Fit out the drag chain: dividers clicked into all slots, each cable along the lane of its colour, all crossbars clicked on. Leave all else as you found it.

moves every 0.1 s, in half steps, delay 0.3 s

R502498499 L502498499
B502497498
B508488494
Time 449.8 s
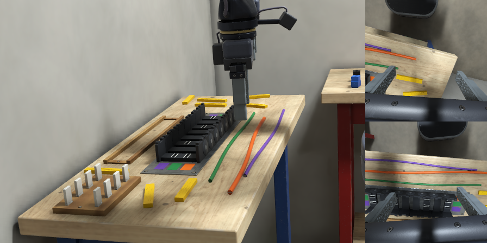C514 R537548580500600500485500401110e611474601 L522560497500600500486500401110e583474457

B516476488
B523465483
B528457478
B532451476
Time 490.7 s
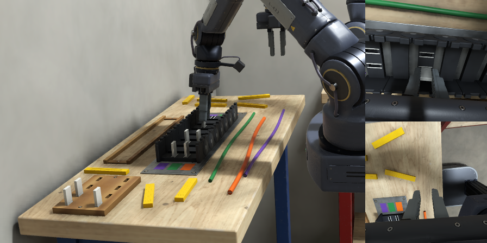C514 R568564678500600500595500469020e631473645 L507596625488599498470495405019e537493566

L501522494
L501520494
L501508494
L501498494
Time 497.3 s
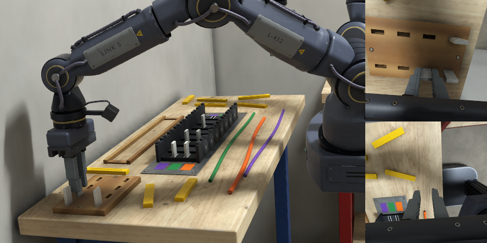C514 R567564678500600500595500469020e631473645 L440598515500600500470500405019e512509508

L526420538
L547438565
L561466586498500501500
L570488600500500503500
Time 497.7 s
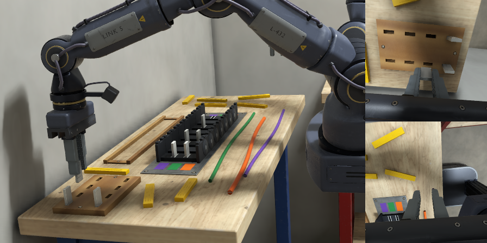C514 R567564678500600500595500469020e631473645 L441587517499600500470500405019e515505508

L574498602500500503500
L574498602500500503500
L574498602501500504500e527474525
L571498602
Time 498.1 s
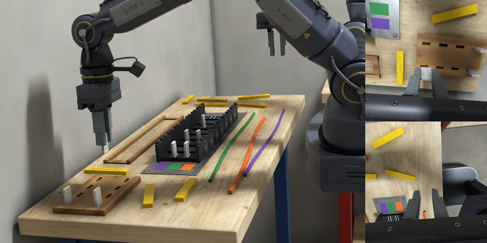C514 R568564678501600500595500469020e631473645 L454581536498600499470499405019e523493513

L571498599501500504500
L571498599
L572500601501502504500
L570500600
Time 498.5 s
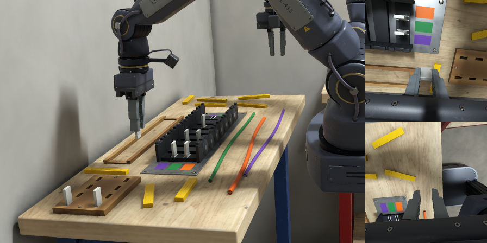C514 R568564678500600500595500469020e631473645 L470581559495600499470498405019e530487519

L570498600501500504500
L572498601
L572500601500500503500
L572498601501500504500
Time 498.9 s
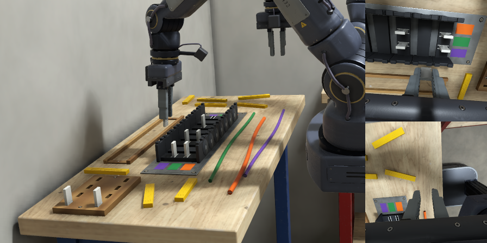C514 R568564678500600500595500469020e631473645 L485581581492600499469497405019e534483529

L571498599501500504500
L571506599500500503500
L569518596500500503500
L552532574
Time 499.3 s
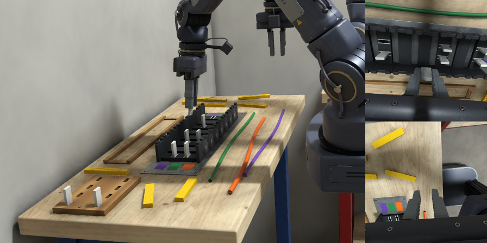C514 R568564678500600500595500469020e631473645 L501581604488599499470495405019e538483542

L528548539
L510546510
L502522499
hold
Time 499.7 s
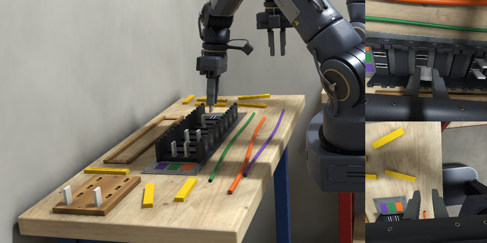C514 R568564678500600500595500469020e631473645 L513586622487599498470494405019e541486558

L500498497
hold
hold
hold
L501498494
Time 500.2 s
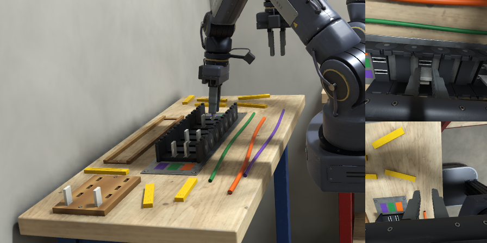C514 R568564678500600500595500469020e631473645 L514591623487599499470495405019e540488562

hold
hold
hold
L500512497e491506502
L502524499e488512507
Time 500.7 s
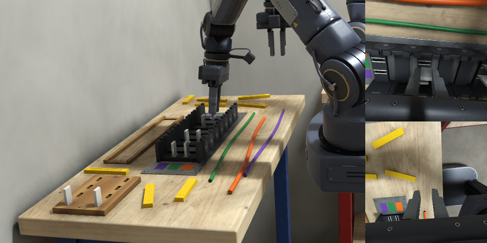C514 R568564678500600500595500469020e631473645 L514591622487599499470495405019e540488562

L502524499
L503516498
L504508499
L507506500500500497500
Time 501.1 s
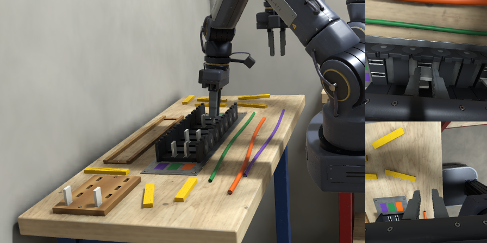C514 R568564678500600500595500469020e631473645 L514594623487599498470495405019e539489562

L504508499502500486500
L500512500502500473500
L496522498501500479500
L499524496
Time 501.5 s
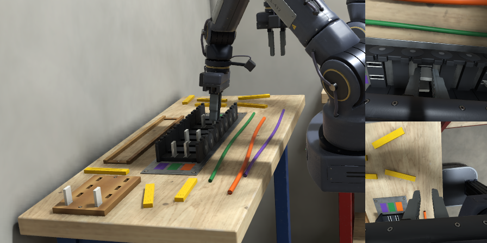C514 R568564678500600500595500469020e631473645 L514596623488599499470495405019e539490563

L499524496
L499522496
L499510496
L499498496500500500500
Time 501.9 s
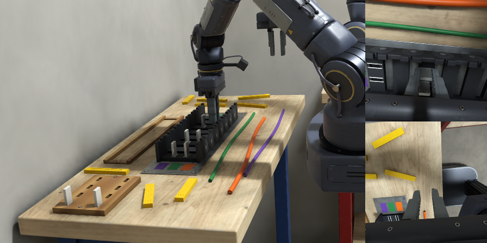C514 R568564678500600500595500469020e631473645 L514598623500600500470500405019e532494562

L499496496
hold
hold
hold
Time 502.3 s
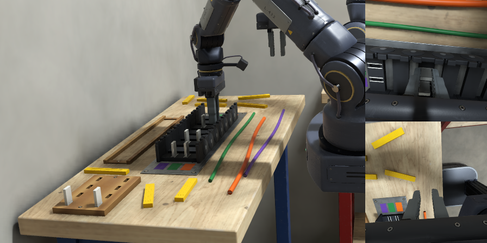C514 R568564678500600500595500468020e631474645 L514598623500600500470500405019e532494561

L500496497500500500515
hold
hold
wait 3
L500494497
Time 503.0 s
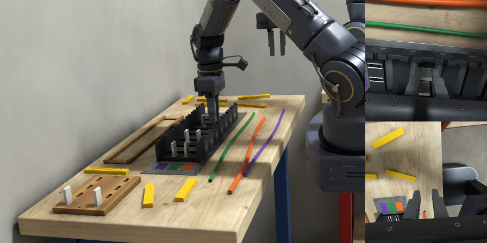C514 R568564678500600500595500469020e631473645 L514598623500600500470500405024e532494561

L500470497
L497448490
L474446457
L452458421
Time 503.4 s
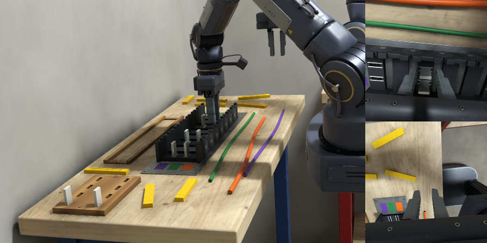C514 R568564678500600500595500469020e631473645 L514596623500600500470500405034e532494561

L439476401
L436492398
L434498394
L433500393
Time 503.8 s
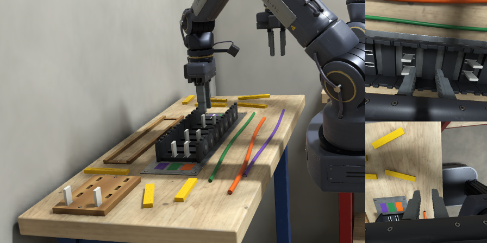C514 R568564678500600500595500469020e631473645 L506586611500600501470500405034e533488551

L433500393
L433500393
L434498394
L434498394
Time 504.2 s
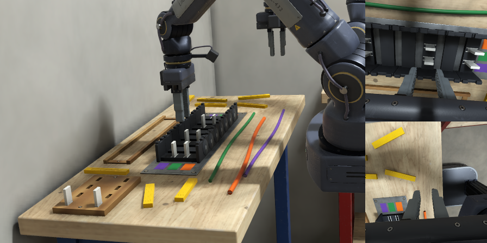C514 R568564678500600500595500469020e631473645 L491586589500600500470501405034e531486536

L434498394
L434498394e485516454
L434498397e481520456
L435500399
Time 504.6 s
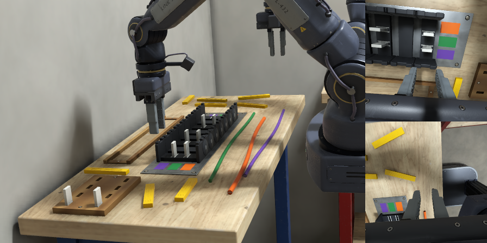C514 R568564678500600500595500469020e631473645 L476586565500600500469501405034e529487524

L435500396
L435498396
L436498398
L435500396
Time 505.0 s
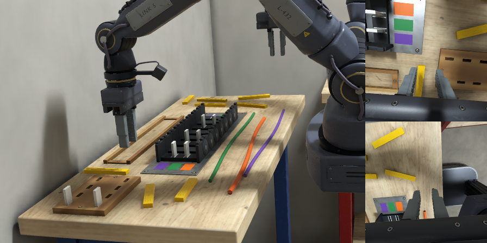C514 R568564678500600500595500469020e631473645 L462586542500600500469500405034e526491514

L435502399
L437506402
L451516419
L469524446
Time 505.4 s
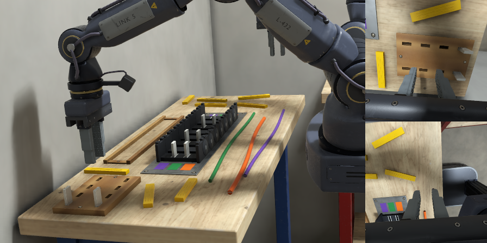C514 R568564678500600500595500469020e631473645 L447586520500600500470501405034e520498508

L486514475
L496502495
L501498502
hold
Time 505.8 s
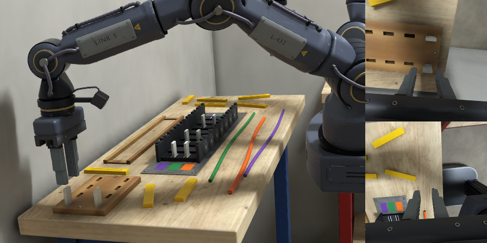C514 R567564678500600500595500469020e631473645 L437590504501600500470501405034e513509504

hold
hold
L502498503
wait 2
L503498500
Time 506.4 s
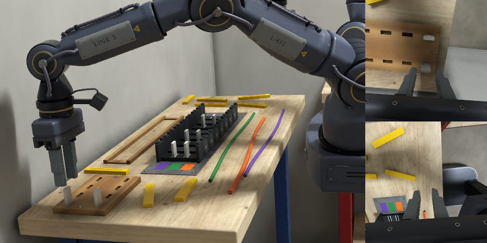C514 R567564678500600500595500469020e631473645 L437590504500600500470500405034e513510504

hold
hold
L500518500
L497538500
L499540498
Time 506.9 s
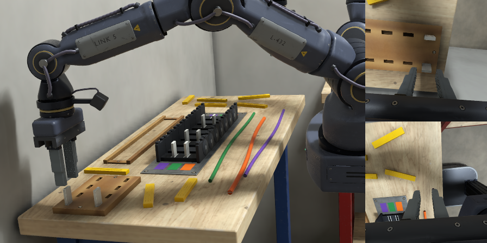C514 R567564678500600500595500469020e631473645 L437590505500600500470500405034e513510504

L500526500500500500466
L503514500
hold
hold
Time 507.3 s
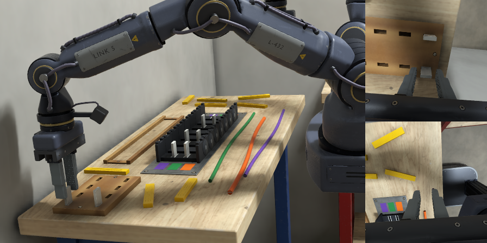C514 R567564678500600500595500469020e631473645 L436597505500600500470500405034e511513504

hold
hold
L501492502
L502464499
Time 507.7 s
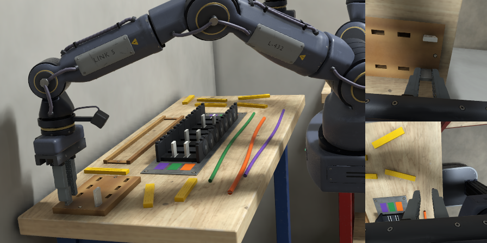C514 R568564678500600500595500469020e631473645 L437598505500600500470500405019e510514504

L504434505
L519422531
L535430559498500501500
L550452588500500503500
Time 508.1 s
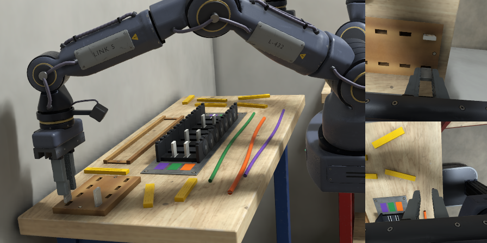C514 R567564678500600500595500469020e631473645 L436593504500600500470500405019e511512504

L559480606
L563496611501500502500e531458524
L564498612500500503500e528464526
L563498611500500503500
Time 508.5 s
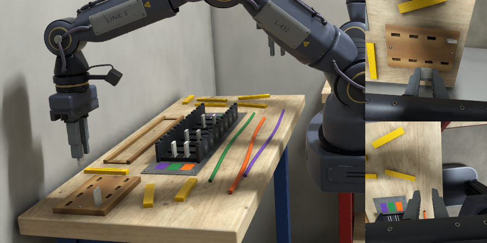C514 R568564678500600500595500469020e631473645 L444581519499600500470499405019e518500507

L561498612
L562498614500500503500
L563500611501500504500
L561498609
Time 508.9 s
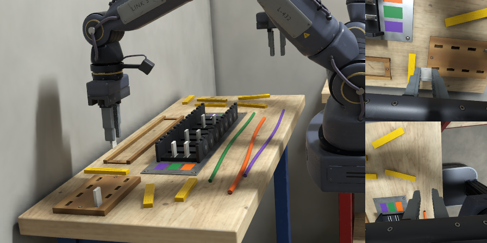C514 R568564678501600500595500469020e631473645 L458581544497600499470498405019e525492514

L564498612500500503500
L561498612500500503500
L563500611501500504500
L561498609
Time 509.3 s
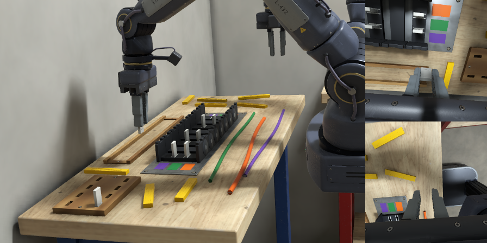C514 R568564678500600500595500469020e631473645 L471580569494600499470498405019e528487523

L561498609500502503500
L561498612500502503500
L562500614501500504500e509512571
L564500612
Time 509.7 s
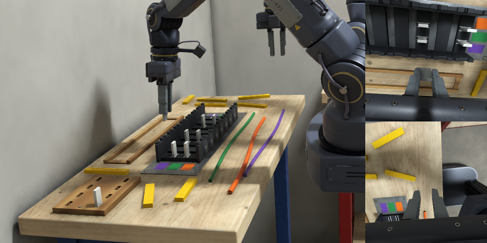C514 R568564678500600500595500469020e631473645 L484580594492600499470496405019e531486537

L561498609502500503500
L563498611
L560500608500500503500
L560510605500500503500
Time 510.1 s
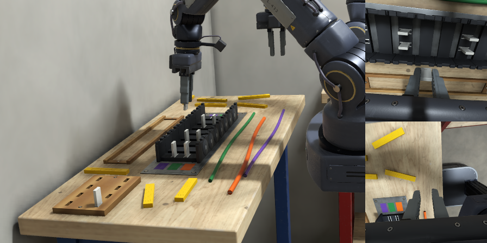C514 R568564678500600500595500469020e631473645 L498581619489599499470495405019e533489553

L557524597
L537542565501500502500
L514552525
L502536503
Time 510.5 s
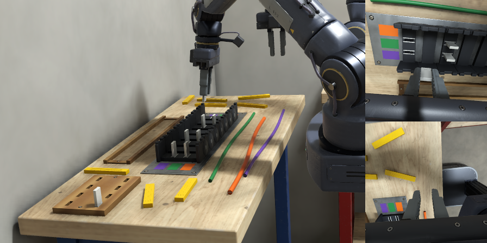C514 R568564678500600500595500469020e631473645 L511582643487599498470494405019e539495571

hold
hold
hold
hold
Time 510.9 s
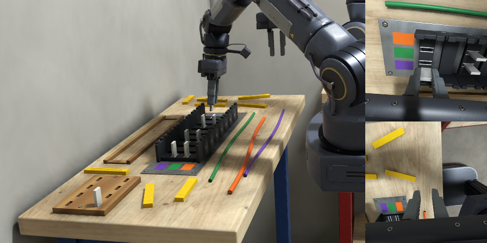C514 R567564678500600500595500469020e631473645 L514591649487599498470495405019e541502580

hold
L501498494
hold
L499498496
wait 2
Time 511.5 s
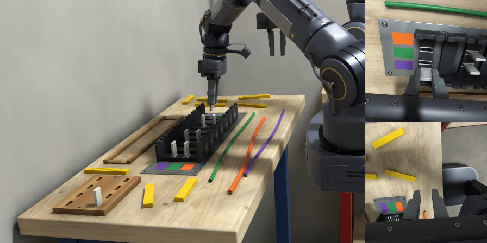C514 R568564678500600500595500469020e631473645 L514591649487599499470495405019e541502580

hold
L505512496
L505524496
L503522498
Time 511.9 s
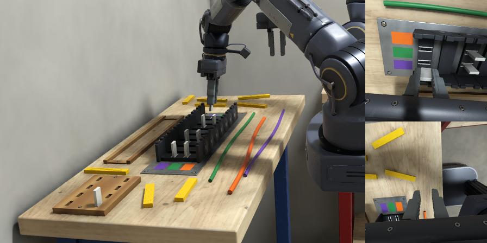C514 R568564678500600500595500469020e631473645 L514591649487599499470495405019e541502580

L502516499
L504510499
L507506500500502497500
L504506499502502486500
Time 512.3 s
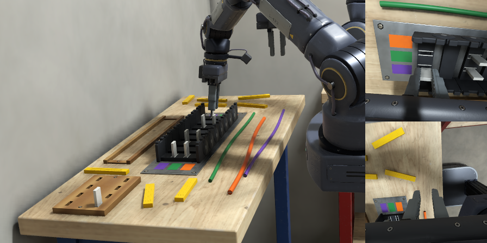C514 R568564678500600500595500469020e631473645 L514595649487599498470494405019e540503581

L499510498503500475500
L498522497503500478500
L499534498
L500536497
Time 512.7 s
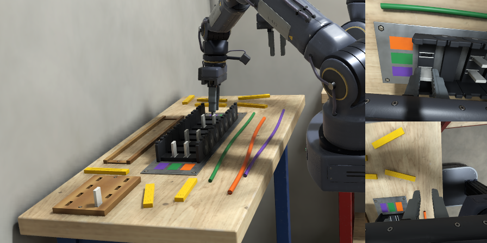C514 R568564678500600500595500469020e631473645 L515596649493600499469497405019e539504581

hold
L500524497
L500512497
L500508497
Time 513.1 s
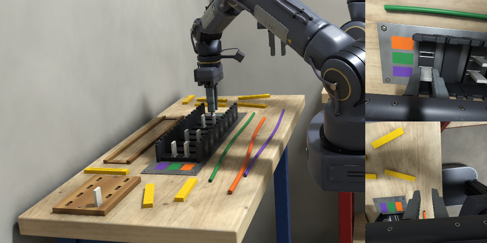C514 R568564678500600500595500469020e631473645 L514596649500600500469500405019e535507580

hold
hold
hold
L500502497
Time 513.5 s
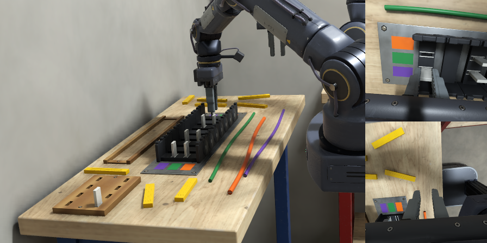C514 R568564678500600500595500469020e631473645 L514596649500600500469500405019e535507580

L500494497
L500486497
L502480496500500503500e501492494
L502476496499500516500e516482498
L500478497498500527500
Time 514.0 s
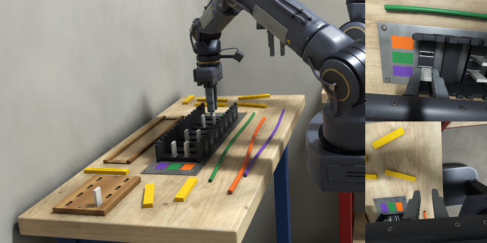C514 R567564678500600500595500468020e631473645 L514595649500600500469500405019e535507580

L502484499499500521500
hold
hold
hold
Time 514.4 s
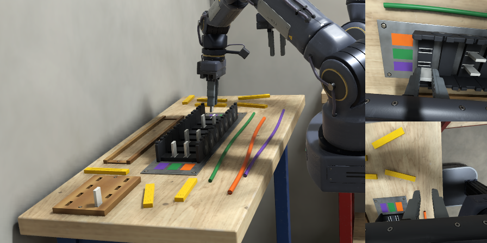C514 R568564678500600500595500469020e631474645 L514591649488599499469495405019e539503579

hold
hold
L503500498
hold
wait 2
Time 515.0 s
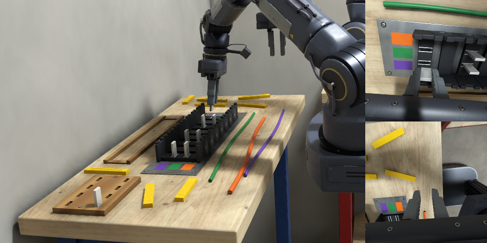C514 R568564678500600500595500469020e631473645 L514591649486599499469495405019e540502579

L502512499
L502524499
L503524498
L503516498
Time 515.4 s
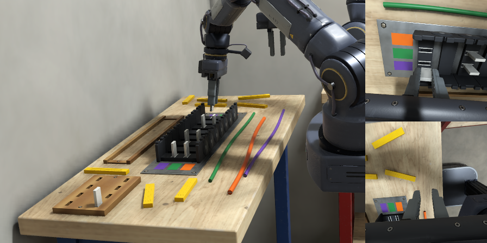C514 R568564678500600500595500469020e631473645 L514591649486599499469495405019e540502579

L504510499
L508506501500500497500
L504506499501500484500
L500510500504500472500
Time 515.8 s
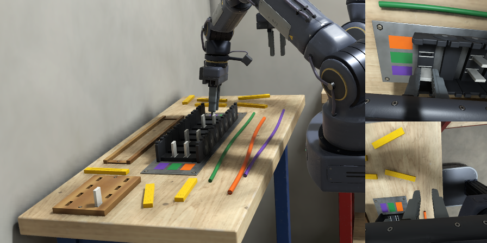C514 R568564678500600500595500469020e631473645 L515596649486599499469495405019e540504581

L498522497503500478500
L500526497
L502524496
L502522496
